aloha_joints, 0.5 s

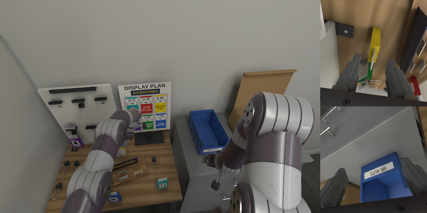R joints 24 1 45 129 -1 -23 0, 338 -313 975, 43 -19 -88, 40 92 0, 94. L joints -16 83 -13 59 156 -60 -57, 585 122 878, -2 37 -93, -100 -5 0, 44. Torso joints 772. Base. Camera 25 -13 1654, 73 -10 -68, -14 -99 0
[-0.276, 1.454, -0.220, 1.037, 2.718, -1.041, -0.999, 0.47, 0.425, 0.021, 0.777, 2.260, -0.012, -0.403, 0.001, 1.00, 0.772, 0.000, 0.000, 0.000]

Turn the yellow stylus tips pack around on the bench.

[-0.258, 1.493, -0.208, 1.008, 2.709, -1.015, -1.003, 0.47, 0.424, 0.022, 0.777, 2.259, -0.011, -0.402, 0.001, 1.00, 0.772, 0.000, 0.000, 0.000]
